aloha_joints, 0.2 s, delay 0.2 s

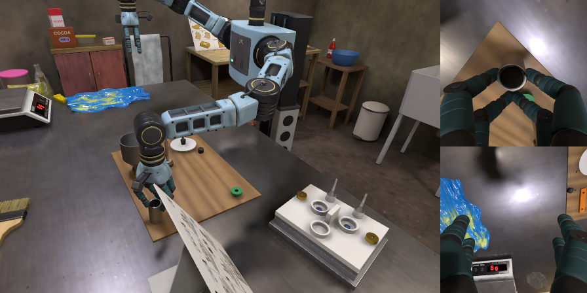R joints 124 30 -107 74 -63 99 132, 526 -169 334, 0 0 -100, 0 100 0, 112, tips 19 -66 131, 19 66 131, -19 66 131, -19 -66 131. L joints 71 55 -71 55 -101 86 -38, 548 484 67, 0 0 -100, 81 -58 0, 27, tips 19 20 130, 19 -24 131, -19 -6 131, -19 3 131. Torso joints 676. Base. Camera 587 1038 578, -31 -79 -53, -94 34 4
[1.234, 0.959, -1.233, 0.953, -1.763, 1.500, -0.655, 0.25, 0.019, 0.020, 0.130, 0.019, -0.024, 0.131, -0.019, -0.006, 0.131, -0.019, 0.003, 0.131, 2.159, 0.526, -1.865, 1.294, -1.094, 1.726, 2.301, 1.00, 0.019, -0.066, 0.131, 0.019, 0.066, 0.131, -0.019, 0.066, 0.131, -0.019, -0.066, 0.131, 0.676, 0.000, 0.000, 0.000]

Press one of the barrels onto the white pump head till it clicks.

[1.255, 0.970, -1.228, 0.970, -1.764, 1.528, -0.649, 0.11, 0.019, -0.009, 0.115, 0.019, 0.022, 0.101, -0.019, 0.036, 0.093, -0.019, -0.037, 0.092, 2.159, 0.527, -1.865, 1.295, -1.094, 1.726, 2.302, 1.00, 0.019, -0.066, 0.131, 0.019, 0.066, 0.131, -0.019, 0.066, 0.131, -0.019, -0.066, 0.131, 0.676, 0.000, 0.000, 0.000]
